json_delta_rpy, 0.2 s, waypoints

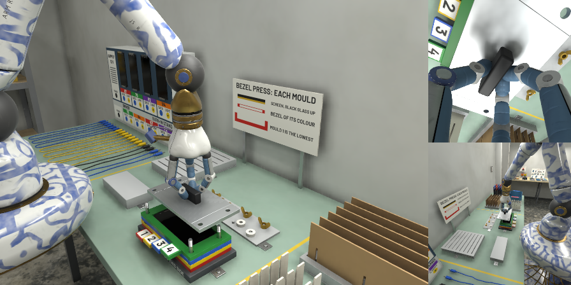R 396 -176 125, 1 1 -100, 100 9 1, 9, tips 0 -18 147, 6 8 143, -6 8 143. Base. Camera 96 -732 473, 51 78 -35, 83 -55 -2

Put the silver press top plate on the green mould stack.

{"arm": {"position": {"x": -9.0, "y": -0.7, "z": -2.7}, "rotation": {"roll": 0.0, "pitch": 0.4, "yaw": 0.0}, "grip": 0.08, "thumb": {"thumb_x": 0.0, "thumb_y": 29.5, "thumb_z": -18.5}, "index": {"index_x": -10.0, "index_y": -20.7, "index_z": -12.0}, "middle": {"middle_x": 11.1, "middle_y": -21.6, "middle_z": -13.0}}, "base": {"forward": -0.1, "left": 0.0, "turn_left": 0.0}}
